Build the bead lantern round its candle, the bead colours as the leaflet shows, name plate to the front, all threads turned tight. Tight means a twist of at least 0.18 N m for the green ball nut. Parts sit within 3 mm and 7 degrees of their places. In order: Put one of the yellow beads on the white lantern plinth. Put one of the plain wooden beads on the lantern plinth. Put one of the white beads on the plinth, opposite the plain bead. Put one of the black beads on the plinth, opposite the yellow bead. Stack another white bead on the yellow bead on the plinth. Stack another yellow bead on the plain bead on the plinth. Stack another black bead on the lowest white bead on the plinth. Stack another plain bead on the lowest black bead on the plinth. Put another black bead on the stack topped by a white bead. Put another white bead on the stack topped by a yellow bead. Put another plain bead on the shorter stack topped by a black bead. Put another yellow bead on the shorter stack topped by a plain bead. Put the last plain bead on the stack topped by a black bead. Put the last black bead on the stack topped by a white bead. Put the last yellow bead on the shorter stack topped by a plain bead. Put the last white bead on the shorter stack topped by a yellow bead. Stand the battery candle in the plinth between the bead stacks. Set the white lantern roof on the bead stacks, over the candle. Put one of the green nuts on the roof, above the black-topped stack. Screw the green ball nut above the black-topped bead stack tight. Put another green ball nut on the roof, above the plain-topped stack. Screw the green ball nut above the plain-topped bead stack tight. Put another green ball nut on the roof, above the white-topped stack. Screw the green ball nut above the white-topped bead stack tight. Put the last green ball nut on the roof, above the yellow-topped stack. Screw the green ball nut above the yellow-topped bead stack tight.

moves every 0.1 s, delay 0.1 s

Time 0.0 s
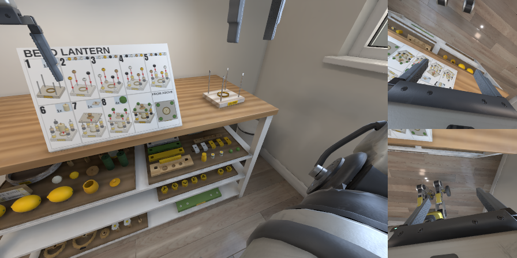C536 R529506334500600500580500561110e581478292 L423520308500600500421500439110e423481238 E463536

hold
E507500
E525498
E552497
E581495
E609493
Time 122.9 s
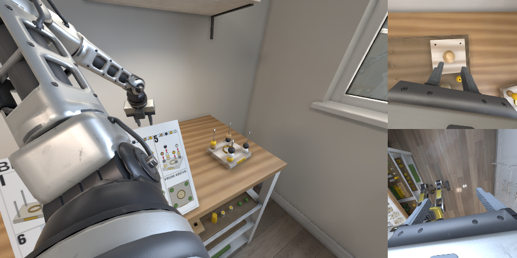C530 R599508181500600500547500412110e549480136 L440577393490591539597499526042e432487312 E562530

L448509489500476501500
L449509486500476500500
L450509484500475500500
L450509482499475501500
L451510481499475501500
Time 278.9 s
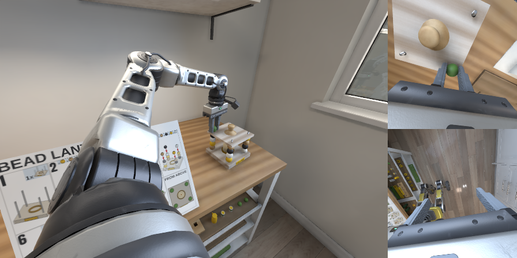C530 R599508181500600500547500412110e549480136 L523583391500600500424500435026e467514348 E562530

hold
hold
L500501500500501500512
hold
L500500500500500500500
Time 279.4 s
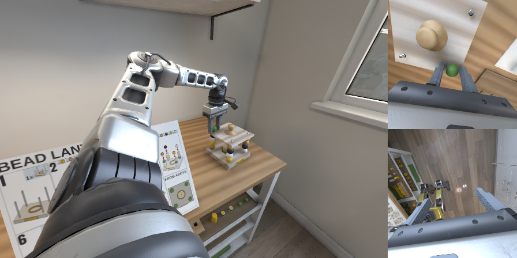C530 R599508181500600500547500412110e549480136 L523583391500600500422500437038e467514348 E562530

hold
L500498500500497500500
L500494500500493500500e498501500
L500487500500486500500
L500480501499479500500
L500475500499474500500
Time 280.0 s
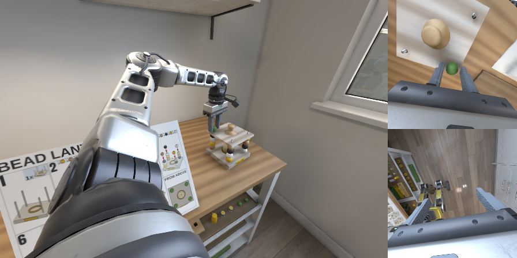C530 R599508181500600500547500412110e549480136 L522581391500600500431500428038e466514347 E562530

L500474500500471501500
L499475501500471501500
L497477501500471500500
L493481502500471500500
L488485502500472500500
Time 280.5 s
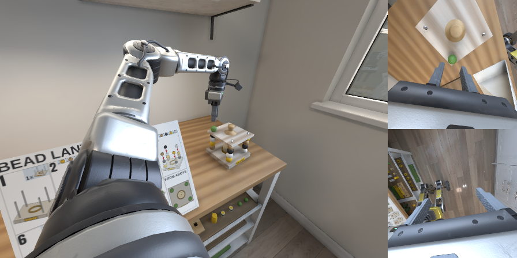C530 R599508181500600500547500412110e549480136 L522567391500600499477499403038e467508345 E562530

L483489504500472499500
L477495505500471499500
L471501507500471499500e475511499
L464506508501471498500
L461510509501472498500
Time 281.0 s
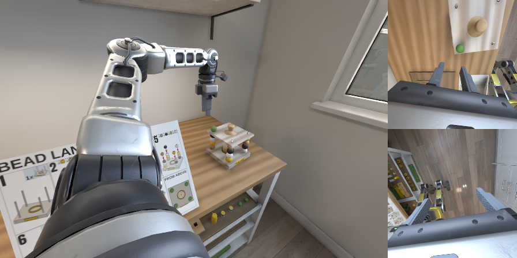C530 R599508181500600500547500412110e549480136 L511562394502600500532499405038e458508344 E562530

L464511508501475499500
L466510507501476499500e475516494
L466510508502476499500e478505491
L465510508502476500500e481494488
L463510506502475500500
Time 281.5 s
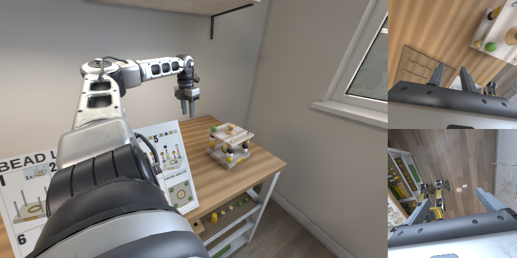C530 R599508181500600500547500412110e549480136 L489568399505600504577499436038e440517340 E562530

L460511506502473499500
L458512504502472499500
L459512502503471500500
L460511500503471501500
L460511498503472500500
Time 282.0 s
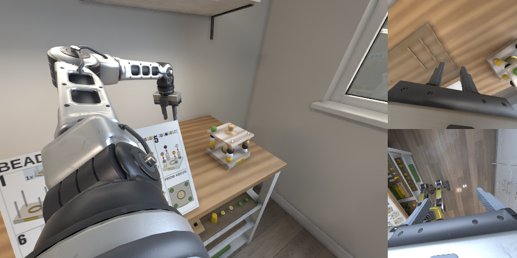C530 R599508181500600500547500412110e549480136 L469574401503599510598499478038e433510333 E562530

L461511495503472500500
L462511493502472501500
L463510491503471502500
L463510488503471502500
L463510485503472502500
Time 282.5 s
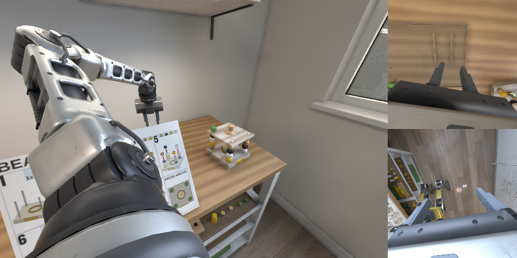C530 R599508181500600500547500412110e549480136 L448580398495599516594500533038e429503325 E562530

L463510484502472502500
L464510481502471502500e498490489
L466510478502471503500e499490490
L466509475502472504500
L466509473502472504500
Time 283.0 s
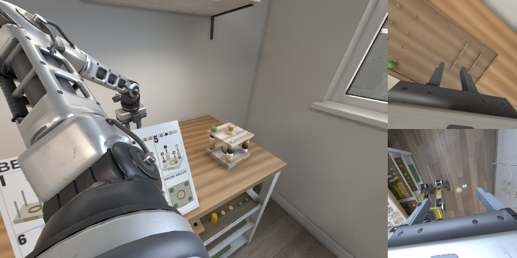C530 R599508181500600500547500412110e549480136 L428586388482597514563500578038e427497319 E562530

L467509471501471503500
L468509468501471504500
L468509464501472504500
L469509462500472504500e503494495
L469508460499471504500e502496497
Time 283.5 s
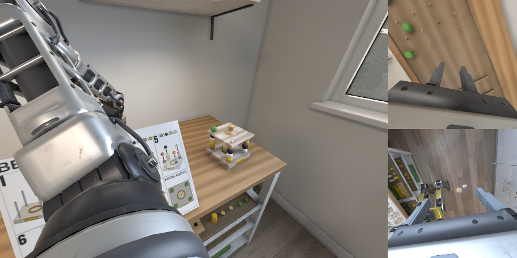C530 R599508181500600500547500412110e549480136 L407592369470595502507500600038e430490315 E562530

L470509459499471504500e502497499
L470509459499472504500e500499500
L470508459498472504500e498503501
L473507462498474504500e496505501
L476507467498478503500
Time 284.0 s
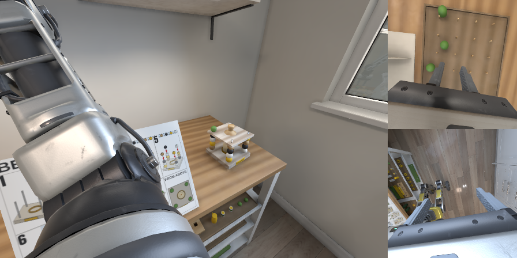C530 R599508181500600500547500412110e549480136 L391596346467593482454501589038e430491314 E562530

L482509475498483502500
L488513483499489502500
L494513491499494501500
L498511497
L500507500
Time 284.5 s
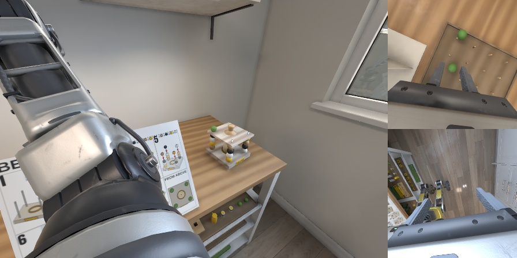C530 R599508181500600500547500412110e549480136 L383602336470591472434501575038e427495317 E562530

L500503500
hold
hold
hold
L499506502501500501500
L498513504
